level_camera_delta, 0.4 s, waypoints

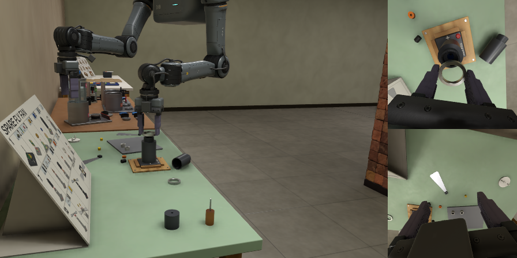R -466 178 1281, 0 100 0, -61 0 79, 94. L -153 297 1200, 0 100 0, 99 0 -15, 50. Base. Camera 438, 1 23 97, 100 -3 0

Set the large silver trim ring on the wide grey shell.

R500500500500500500500 L495500523500492500490 B501500500
